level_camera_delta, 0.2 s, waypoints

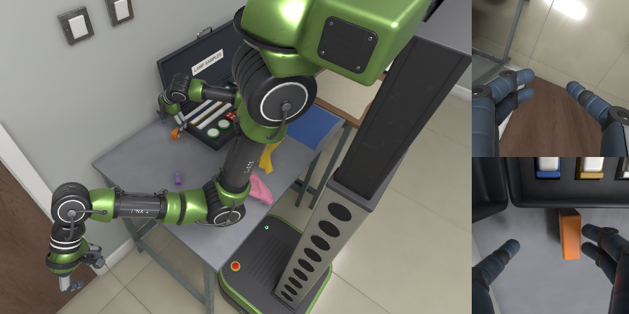R -211 912 907, 0 100 -1, 84 0 -55, 72, tips 0 -45 146, 12 44 147, -12 44 147. L -332 801 267, 1 100 0, -32 0 -95, 37, tips 0 28 146, 12 -26 147, -12 -26 147. Base. Camera 1761, 4 77 63, 100 -5 0

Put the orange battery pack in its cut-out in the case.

R502501499500500501501t500500500i500501500m500500500 L500500500500500500501t500501500i500501500m500501500 B500500500
